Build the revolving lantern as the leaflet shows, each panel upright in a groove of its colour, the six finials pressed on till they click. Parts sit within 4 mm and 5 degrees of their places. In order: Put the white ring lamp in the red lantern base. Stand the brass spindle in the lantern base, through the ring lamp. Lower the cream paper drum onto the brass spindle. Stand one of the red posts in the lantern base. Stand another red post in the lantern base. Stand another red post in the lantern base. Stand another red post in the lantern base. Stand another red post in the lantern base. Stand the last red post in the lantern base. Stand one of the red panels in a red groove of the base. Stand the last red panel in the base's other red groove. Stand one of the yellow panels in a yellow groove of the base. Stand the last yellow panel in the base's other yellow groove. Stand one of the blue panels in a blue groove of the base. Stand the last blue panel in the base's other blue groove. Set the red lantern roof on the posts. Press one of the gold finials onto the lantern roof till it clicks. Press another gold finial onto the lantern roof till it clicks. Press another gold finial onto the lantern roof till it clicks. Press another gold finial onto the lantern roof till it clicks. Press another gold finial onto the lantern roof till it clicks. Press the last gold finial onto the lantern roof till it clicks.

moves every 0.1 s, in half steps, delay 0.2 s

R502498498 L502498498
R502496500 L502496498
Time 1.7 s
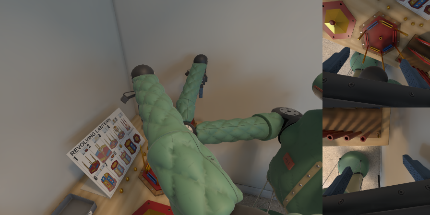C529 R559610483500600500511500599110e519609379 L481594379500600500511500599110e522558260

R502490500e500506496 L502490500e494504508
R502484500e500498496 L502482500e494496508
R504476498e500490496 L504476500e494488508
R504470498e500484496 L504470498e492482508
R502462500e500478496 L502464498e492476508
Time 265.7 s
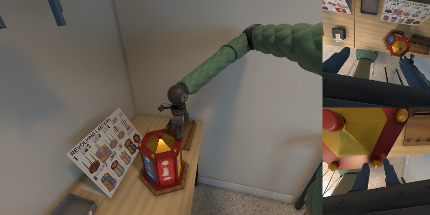C529 R512618392500600500518500598031e619522447 L434494339500600500540500591110e438457212

R474464585
R469460601e500486498
R467460604
R467460604
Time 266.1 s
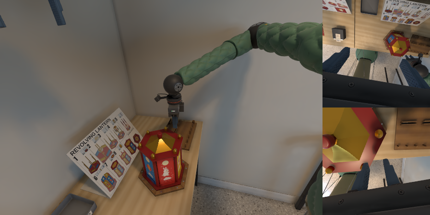C529 R508611408500600500518500598031e623520446 L434494339500600500540500592110e438457213

R469460603
R469460603
R469460603
R473464591e464488504
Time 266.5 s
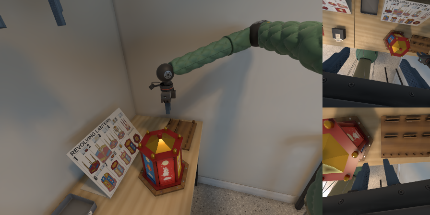C529 R500603430500600499518501598031e623518446 L434494339500600500540500591110e438457212

R479472569e466486502
R488482539
R495490516
R500490502
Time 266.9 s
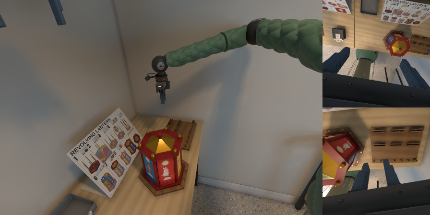C529 R496599445500600499518501598031e621517446 L434495339500600500540500592110e438458212

hold
hold
hold
hold
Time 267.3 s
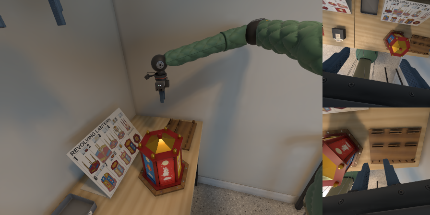C529 R496598446500600500518500598031e621516446 L434494339500600500540500591110e438457212

R500498494
hold
hold
hold
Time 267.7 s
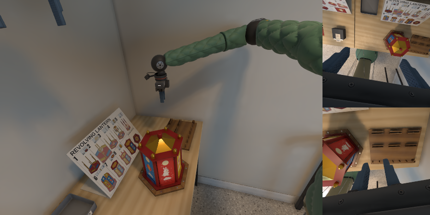C529 R495598445500600500518500598031e620516446 L434494339500600500540500592110e438457212

hold
R502496498
hold
hold
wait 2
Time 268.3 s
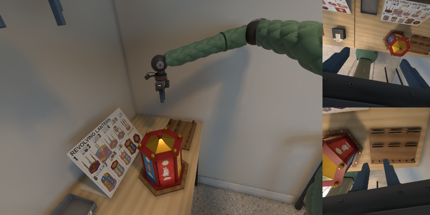C529 R496598446500600500518500598031e621516446 L434494339500600500540500592110e438457212

hold
hold
hold
hold
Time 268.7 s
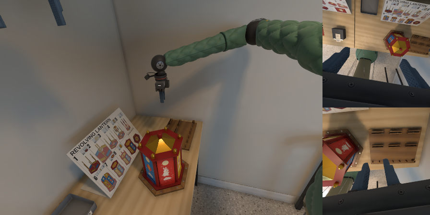C529 R495598446500600500518500598031e621516446 L434494339500600500540500591110e438457212

hold
hold
hold
hold
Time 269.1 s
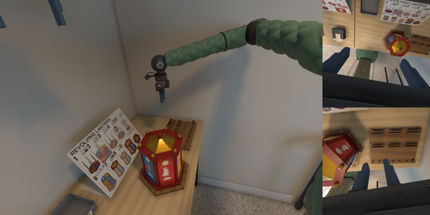C529 R495598446500600500518500598031e621516446 L434494339500600500540500591110e438457212

done
